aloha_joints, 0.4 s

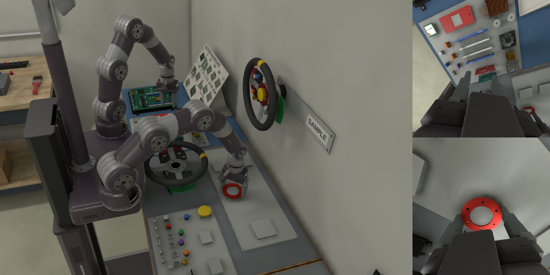R joints -15 52 20 76 0 32 -31, 509 -71 888, 1 0 -100, 70 -71 0, 87. L joints 37 15 13 115 0 36 23, 333 393 1063, 1 0 -100, 87 -50 1, 46. Torso joints 784. Base. Camera 93 -1014 1951, 23 76 -61, 96 -28 2
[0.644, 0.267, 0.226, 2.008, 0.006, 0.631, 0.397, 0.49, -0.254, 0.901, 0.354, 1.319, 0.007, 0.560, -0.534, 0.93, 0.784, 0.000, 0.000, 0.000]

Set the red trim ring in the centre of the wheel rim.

[0.645, 0.266, 0.226, 2.010, 0.006, 0.630, 0.396, 0.49, -0.257, 0.802, 0.339, 1.372, 0.005, 0.621, -0.528, 0.82, 0.784, 0.000, 0.000, 0.000]
